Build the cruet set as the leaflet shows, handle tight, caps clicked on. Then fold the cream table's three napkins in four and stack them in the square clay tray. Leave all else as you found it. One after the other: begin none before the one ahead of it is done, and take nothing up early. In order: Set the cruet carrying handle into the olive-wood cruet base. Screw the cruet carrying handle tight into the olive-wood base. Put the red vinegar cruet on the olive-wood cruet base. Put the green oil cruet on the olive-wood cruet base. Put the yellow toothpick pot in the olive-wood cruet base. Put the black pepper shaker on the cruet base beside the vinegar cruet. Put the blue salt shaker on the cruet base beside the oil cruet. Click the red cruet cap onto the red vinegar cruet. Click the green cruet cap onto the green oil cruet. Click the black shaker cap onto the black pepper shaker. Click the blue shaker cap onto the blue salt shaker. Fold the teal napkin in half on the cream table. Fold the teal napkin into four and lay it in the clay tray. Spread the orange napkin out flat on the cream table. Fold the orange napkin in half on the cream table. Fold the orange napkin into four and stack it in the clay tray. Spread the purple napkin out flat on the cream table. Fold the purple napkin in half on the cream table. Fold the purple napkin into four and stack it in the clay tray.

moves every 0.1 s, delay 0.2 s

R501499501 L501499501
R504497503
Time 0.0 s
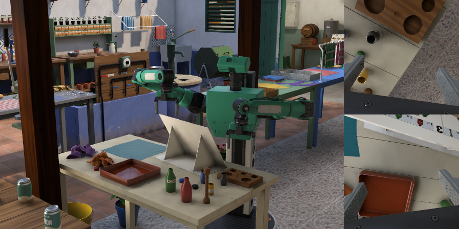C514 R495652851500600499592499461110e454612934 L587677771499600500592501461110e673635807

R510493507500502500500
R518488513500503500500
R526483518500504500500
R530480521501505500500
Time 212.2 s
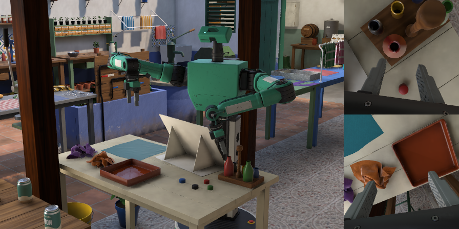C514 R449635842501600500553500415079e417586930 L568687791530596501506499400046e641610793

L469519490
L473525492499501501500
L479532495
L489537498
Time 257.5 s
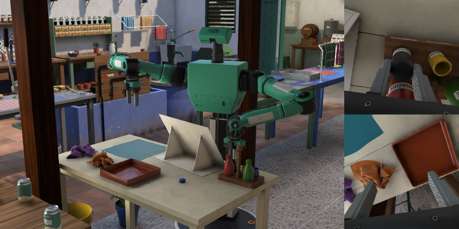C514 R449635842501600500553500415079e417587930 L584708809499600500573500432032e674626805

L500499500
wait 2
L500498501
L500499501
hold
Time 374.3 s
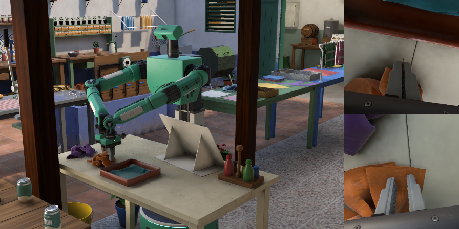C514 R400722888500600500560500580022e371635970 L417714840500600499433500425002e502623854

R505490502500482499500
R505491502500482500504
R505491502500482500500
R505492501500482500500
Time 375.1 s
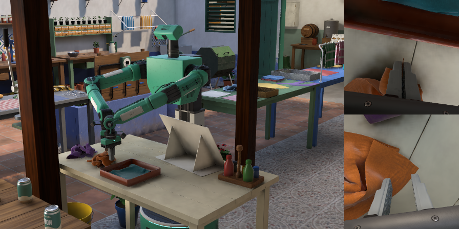C514 R404716889500600501512499599033e370631970 L417714840500600499433500425002e502623854

R502497500500482500500
R503498501499482500503
R503498501499482500500e501497497
R502498500500483500500
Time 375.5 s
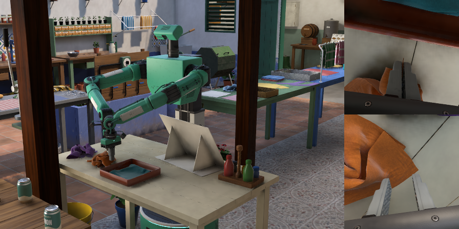C514 R405715889501600501485499599036e370630970 L417714840500600499433500425002e502623854

R502498500500484500500
R503498501500485500500
R502498501500489500500
R502499500500493500500
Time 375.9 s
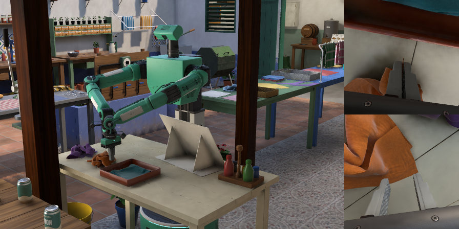C514 R405715889501600501462500592036e371629969 L417714840500600499433500425002e502623854

R501499500500496500500
R501499501
hold
hold
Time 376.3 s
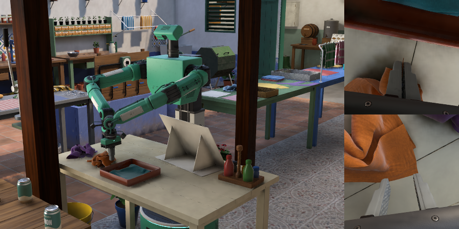C514 R406714888501600501453500588036e371629969 L417714840500600499433500425002e502623854

R501502501500499500500
R502505501500497500500
R503508501499495500500
R503510500499493500500
R503513500499492500500
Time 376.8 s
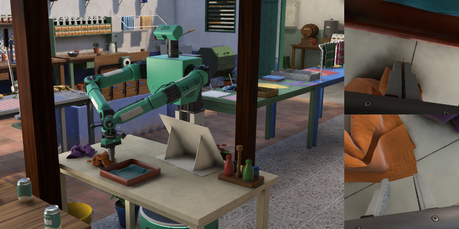C514 R406715889501600501451500587036e371629969 L417714840500600499433500425002e502623854

R503513501500493501500
R502513501500496501500
R501511501
R501508501
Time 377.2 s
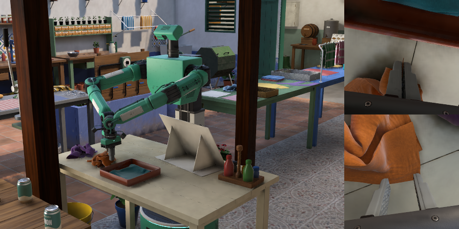C514 R407721888500600500443500582036e372632968 L417714840500600499433500425002e502623854

R501505501
hold
hold
hold
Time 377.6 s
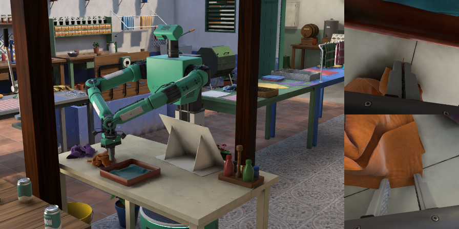C514 R407725888500600500442500581036e373634967 L417714840500600499433500425002e502623854

R500500500
R500501501
R501503501
R501503501
R501503501
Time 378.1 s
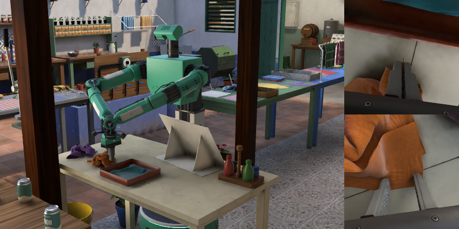C514 R407725888500600500442500581036e373634967 L417714840500600499433500425002e502623854

R500502501
R500503501
hold
R500503501500500500492
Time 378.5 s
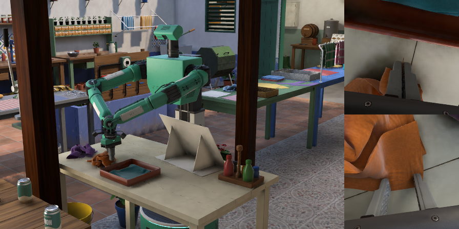C514 R407726888500600500442500581036e373635967 L417714840500600499433500425002e502623854

hold
hold
R501502501
R501502501500500500490
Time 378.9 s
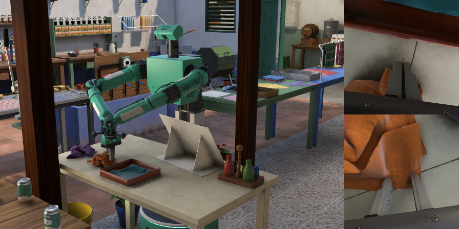C514 R407726888500600500442500581029e373635967 L417714840500600499433500425002e501623855

R501502501500500500490
R500503501500500500503
hold
R500502502500500500490
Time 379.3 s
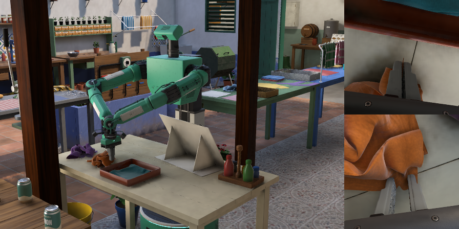C514 R407726888500600500442500581019e373635967 L417714840500600499433500425002e501623854

R500502502500500500490
hold
R501503501
R501503501500500500494
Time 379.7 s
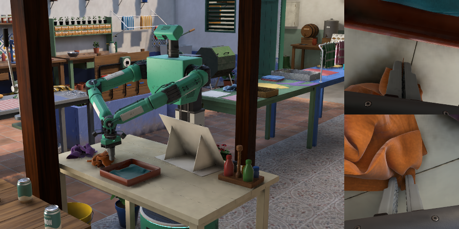C514 R407726888500600500442501581012e373635967 L417714840500600499433500425002e501623854

R501502501500500500494
hold
hold
hold
R500503502
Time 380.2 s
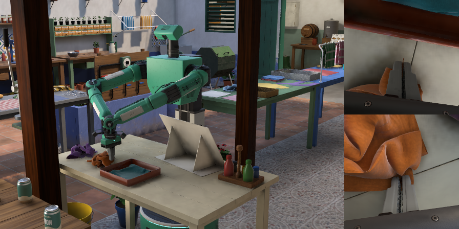C514 R407726888500600499442501581004e373635967 L417714840500600499433500425002e501623854

hold
hold
hold
hold
R501502501
hold
hold
R500503502
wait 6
R500502501
hold
hold
R501503502
hold
hold
hold
hold
hold
R500502501
hold
hold
R501503502
hold
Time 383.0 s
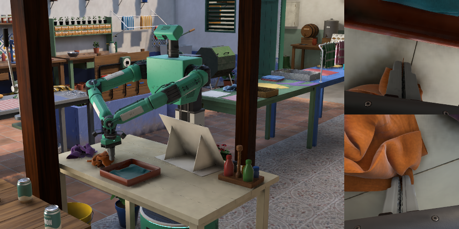C514 R407726888500600499442501581004e373635967 L417714840500600499433500425002e501623854

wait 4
R500502502
hold
hold
R501503501
R501503501500500500495
hold
hold
R500502502
hold
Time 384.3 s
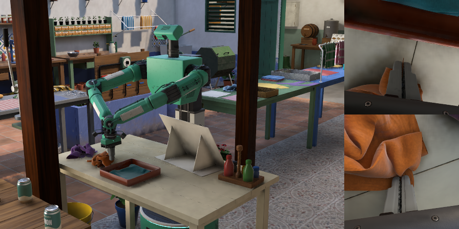C514 R407726888500600499442501581002e373635967 L417714840500600499433500425002e501623854

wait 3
R500498502 L501494501500502500500
R500492503 L501488501500503500500
R499482503501501500500 L501481502501505500500
R499475503 L501476504501507500500
R499473503500501500500 L502473504500508500500
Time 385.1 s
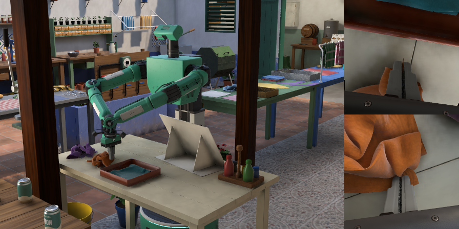C514 R407725889500600499442501581002e373635968 L417712840500600499432500427002e502622854

R498472503500502500500 L502472505500508500500e503485498
R498471504e497493501 L503472505500507500500e503484498
R498471504500502500500e495485504 L503472506501505500500e504485497
R498472506e497490501 L504473508501503500500e505487498
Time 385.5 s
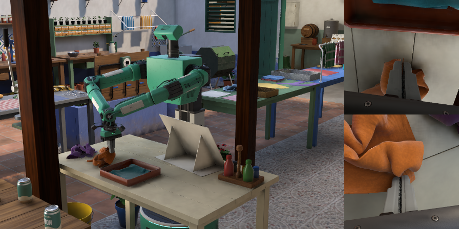C514 R406715890500600500443500582002e370629970 L417702841500600500424500435002e505616852

R498471506e495483504 L505473509e504485498
R498473508501500500500 L506474509e507486498
R497472509 L506473510
R497472509500499500500 L506474511500500500500
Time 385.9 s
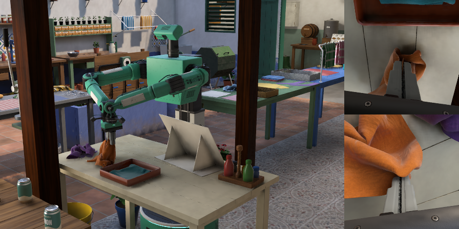C514 R405703891500600500445500583002e367623973 L418691844500600500421500439002e508608851

R496473510 L506474511
R496474511500499500500 L506474511
R497473511 L506473510
R497473511501499500500 L506474510e503484501
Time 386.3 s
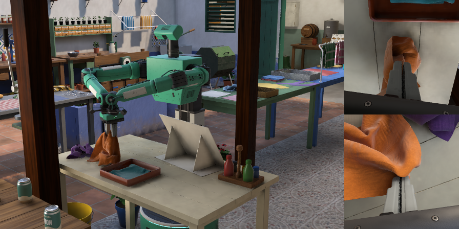C514 R404692895500600500444500583002e365616977 L420680848500600500421500438002e511602850

R497473511 L507474511
R497473511500499500500 L507475512
R497473510 L508476513
R497473510500499500500 L509476514500499500500
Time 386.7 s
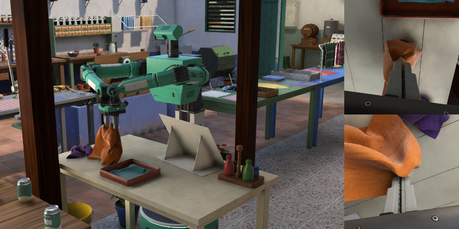C514 R402681899500600501443499582002e362610982 L423670852500600500421500438002e514595849

R497473511 L510477515500498500500
R498474512500499500500 L511479516500497500500
R497474513500498500500 L511480517500497500500
R498474514500497500500 L512481518500497500500e505486502
